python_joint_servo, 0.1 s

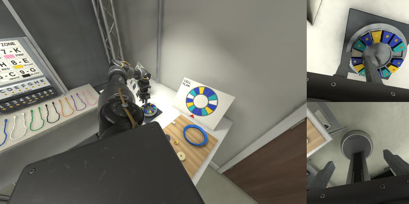R joints 117 11 -89 143 -72 20 -134, 304 -88 332, 0 0 -100, 0 -100 0, 110. L joints 72 87 -102 68 -61 10 -86, 285 760 89, -1 0 -100, 36 -93 -1, 30. Torso joints 855. Base. Head 67 41. Camera 83 79 719, 29 69 -66, 92 -39 0
right.servo_j([2.034, 0.184, -1.548, 2.502, -1.256, 0.351, -2.332])
right.gripper.move(0.110)
left.servo_j([1.250, 1.527, -1.788, 1.178, -1.068, 0.179, -1.507])
left.gripper.move(0.030)
torso.move(0.855)
base.move(0.000, 0.000, 0.000)
head.move(1.170, 0.718)

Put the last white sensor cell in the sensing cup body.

right.servo_j([2.032, 0.187, -1.549, 2.500, -1.257, 0.351, -2.337])
left.servo_j([1.296, 1.534, -1.725, 1.331, -1.158, 0.085, -1.340])
left.gripper.move(0.034)
